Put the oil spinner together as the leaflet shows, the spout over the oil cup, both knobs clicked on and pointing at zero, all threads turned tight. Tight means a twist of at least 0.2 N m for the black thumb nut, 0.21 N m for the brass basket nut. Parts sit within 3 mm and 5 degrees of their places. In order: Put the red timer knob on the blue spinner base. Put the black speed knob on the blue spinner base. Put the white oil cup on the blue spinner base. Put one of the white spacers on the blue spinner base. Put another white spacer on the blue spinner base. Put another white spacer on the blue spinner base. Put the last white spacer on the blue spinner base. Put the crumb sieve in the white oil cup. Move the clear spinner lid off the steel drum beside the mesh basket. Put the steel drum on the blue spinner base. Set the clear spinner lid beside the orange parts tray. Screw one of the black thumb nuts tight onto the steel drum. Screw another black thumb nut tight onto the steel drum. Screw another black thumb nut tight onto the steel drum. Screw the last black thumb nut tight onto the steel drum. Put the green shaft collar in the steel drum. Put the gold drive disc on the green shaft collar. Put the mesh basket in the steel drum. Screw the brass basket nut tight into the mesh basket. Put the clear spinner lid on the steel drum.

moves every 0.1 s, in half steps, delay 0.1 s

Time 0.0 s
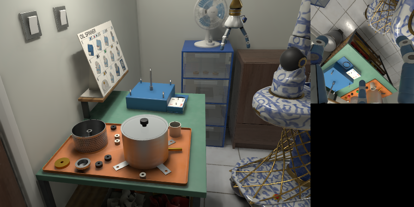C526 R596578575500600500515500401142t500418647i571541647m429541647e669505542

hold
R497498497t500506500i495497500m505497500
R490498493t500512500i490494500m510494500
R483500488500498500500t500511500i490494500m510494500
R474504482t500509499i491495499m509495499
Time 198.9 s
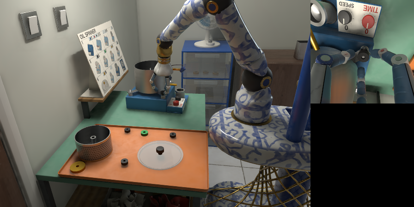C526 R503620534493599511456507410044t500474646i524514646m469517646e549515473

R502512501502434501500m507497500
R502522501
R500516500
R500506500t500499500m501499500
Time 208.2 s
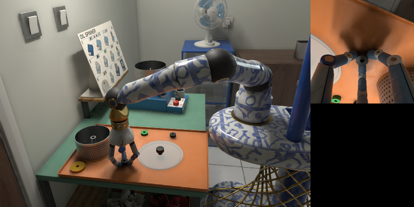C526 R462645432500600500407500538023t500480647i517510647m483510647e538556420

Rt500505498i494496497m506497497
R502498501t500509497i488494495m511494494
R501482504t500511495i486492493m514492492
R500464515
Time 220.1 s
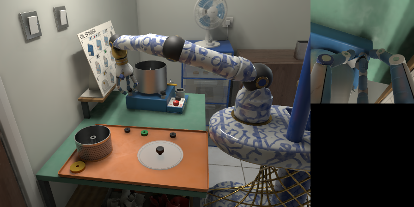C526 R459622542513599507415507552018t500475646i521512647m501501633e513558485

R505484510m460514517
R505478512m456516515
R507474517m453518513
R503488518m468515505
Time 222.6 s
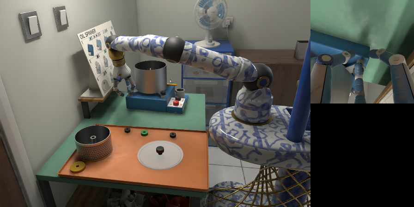C526 R455622537514599508415508552028t500475646i521512647m484507644e512560484

R504504535m495511503
R521500526m496502501
R533500516m497498501
R537498503e505478464
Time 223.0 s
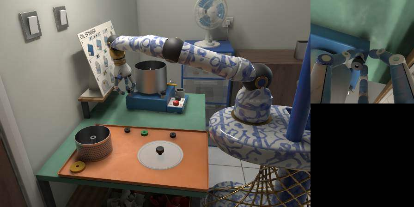C526 R459623543513599507415508552035t500475646i521512647m480519647e513559486

R538498491m499496500
R531500476m501494499
R516500469m503492498
R496500467m504491498
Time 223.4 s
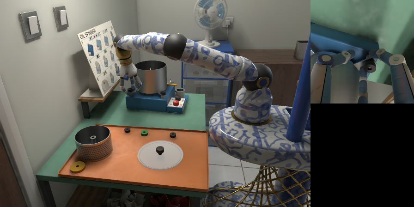C526 R465623540513599507415507552036t500475646i521512647m476514647e514555478

R479500473
R467500485m504497499
R459500496m505499499
R457500510
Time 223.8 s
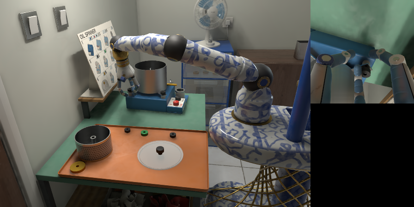C526 R459622536514599508415508553033t500475646i521512647m477498644e513557479

R466504521m503511502
R485506533m499514503
R504506535m494514504
R522504530m492513505
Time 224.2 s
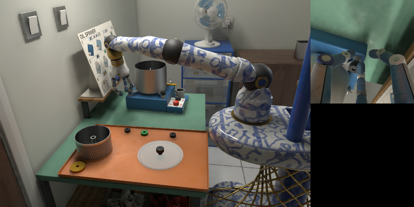C526 R455623541514599508415508552029t500475646i521512647m485510644e512561487

R536502520m491509504
R541500504m491506503
R540500492m492499502e505476456
R530498478m496495501
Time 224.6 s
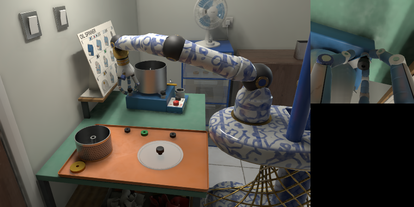C526 R463623543513599507415507552040t500475646i521512647m475523648e513556482

R516500469m500493500
R499500468m505486498
R484500470m510480497
R469500478m517476495
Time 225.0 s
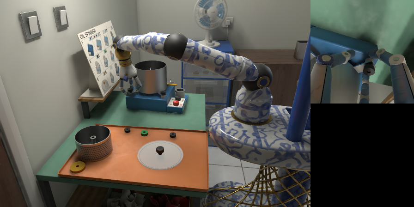C526 R463623538513599508415507552051t500475646i521512647m459530650e514555477

R462500488m524475493
R462500501m531477491
R467498511m536479488
R482498517m541485487
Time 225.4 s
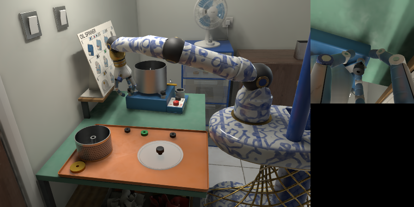C526 R456624540514599508415508553046t500475646i521512647m459513649e512561485

R500498519m539485485
R522498517m528486486
R535498515m513492492
R541498504m501495499
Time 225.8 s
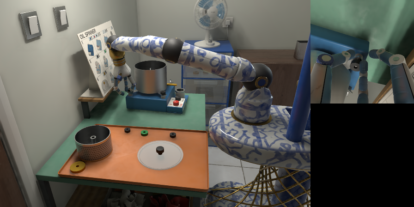C526 R458623543513599507415508551020t500475646i521512647m503505633e512559486

R542500492m491498505e507476458
R531502480m484503510e505484456
R515504473m481507512
R496502472m481509511
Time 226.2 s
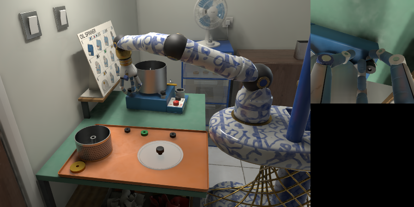C526 R465623539513599507415507552023t500475646i521512647m491503640e514555477

R481500475m487508506
R467500485m492507503
R459500498m496506502
R459500510m500513502
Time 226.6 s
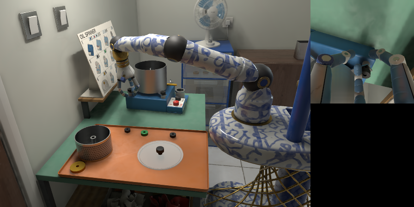C526 R459623536514599508415508553032t500475646i521512647m477498644e513558479

R466504523m499519504
R485506535m495521505
R505506537m491516504
R521500526m497502501
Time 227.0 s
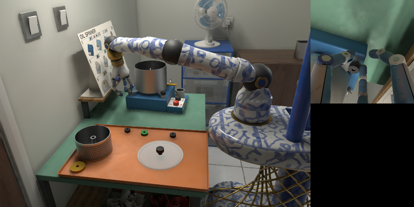C526 R456623541514599508415508552035t500475646i521512647m479518647e512562487

R531500516m498496500
R522500509m501494499
Rm502495499
Rm502495499
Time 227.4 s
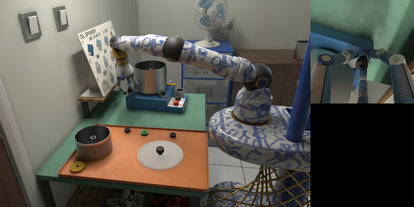C526 R460624544513599507415508552036t500475646i521512647m476515647e513559485

R501498498m502495499
Rm503495499
R503498499
R516498495m504495499
R529496486m504494498
R529496475m504492498
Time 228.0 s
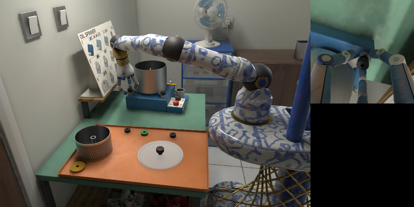C526 R462623543513599508415507552037t500475646i521512647m476517648e513556482

R516500469m505492498e502490461
R495500469m504496499
R479500473m501500500
R467500485m500503500
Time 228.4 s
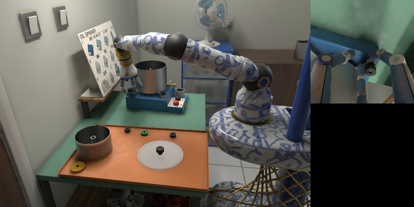C526 R463623537513599508415507552032t500475646i521512647m479506646e514555476

R459502498m499504501
R460502513m499509502
R469504524m497512503
R487506534m494514504
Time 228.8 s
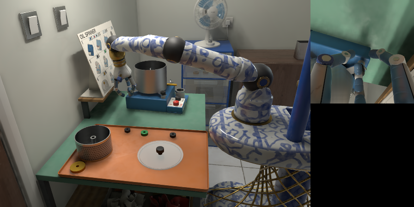C526 R456622537514599508415508552029t500475646i521512647m483503643e512561484

R504506535m492513504
R523502528m492510503
R534498517
R539498504m498501501
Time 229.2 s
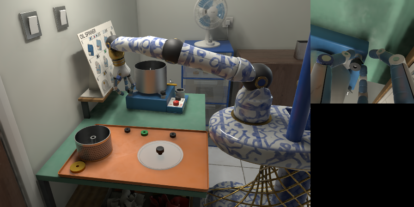C526 R458623543514599507415508552037t500475646i521512647m476518647e512559486

R537498490m502495499
R526498477m503494499
R516500469m506492498e504492461
R499500468m509485497
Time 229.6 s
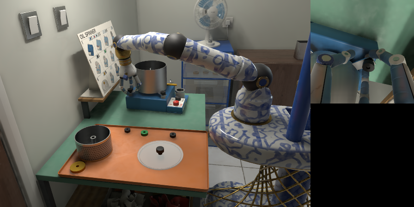C526 R464623541513599508415507552045t500475646i521512647m471529649e514554478

R483502467m514479495
R470502476m520475494
R461500486m527474491
R461500498m532472489
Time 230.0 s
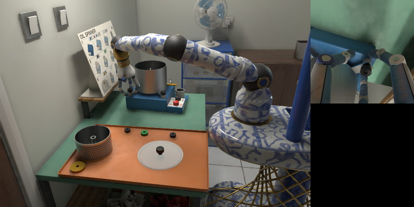C526 R460623538514599509415507552050t500475646i521512647m457524650e513558480

R466500508m538476486
R481498513m540478484
R501498517m537480483
R521500519m524485486
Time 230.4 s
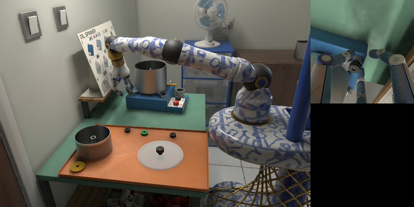C526 R455623541514599508415508552028t500475646i521512647m485506642e512562487

R534500517m509495494
R541500504m498500502
R538500491m491504508
R527502479m485508511
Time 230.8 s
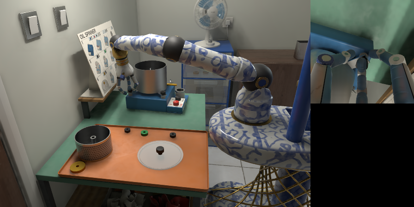C526 R462623542513599507415507552019t500475646i521512647m502497631e513556482

R515502473m481510513e502492461
R496500472m482511510
R479500473m488509506
R465500485m494507503
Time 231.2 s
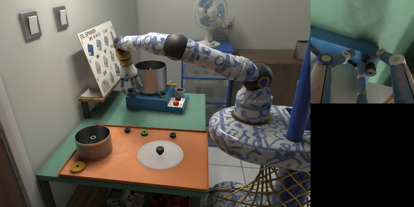C526 R464623537513599508415508552030t500475646i521512647m481506645e513555476

R457500497m497506501
R458502512m500511502
R466504523m499517503
R484506533m495520505
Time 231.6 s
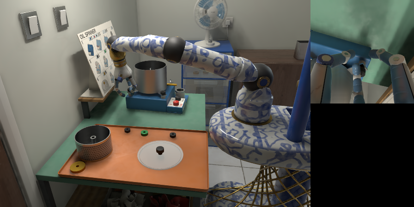C526 R456622537514599508415508553029t500475646i521512647m481499642e512560484

R503506537m491518505
R522504530m491513504
R533500516m497505502
R537498503m501496500
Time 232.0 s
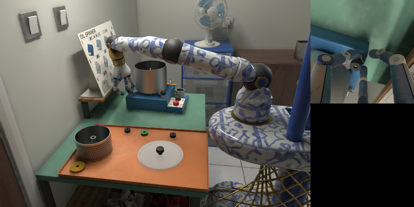C526 R458624543514599507415508552039t500475646i521512647m475521648e512560486

R538498491m503492499
R527498479m504494498
R516498469m505489498e503490463
R505490470m507482497
